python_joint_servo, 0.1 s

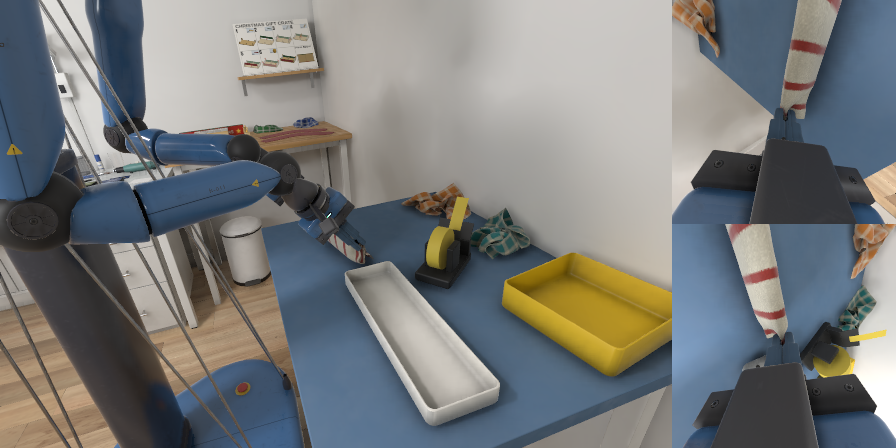R joints -24 -18 107 -9 -53 -76, 436 -88 64, 60 13 -79, 77 19 61, 5. L joints -29 -26 113 -29 -60 -39, 377 157 64, 60 15 -79, -77 -17 -61, 4. Torso joints 753. Base. Camera 275 -688 397, 18 89 -42, 97 -24 -10
right.servo_j([-0.420, -0.307, 1.870, -0.159, -0.919, -1.330])
right.gripper.move(0.005)
left.servo_j([-0.507, -0.458, 1.971, -0.502, -1.053, -0.688])
left.gripper.move(0.004)
torso.move(0.753)
base.move(0.000, 0.000, 0.000)

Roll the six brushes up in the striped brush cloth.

right.servo_j([-0.425, -0.341, 1.856, -0.180, -0.824, -1.301])
right.gripper.move(0.000)
left.servo_j([-0.558, -0.482, 1.943, -0.582, -1.004, -0.580])
left.gripper.move(0.000)
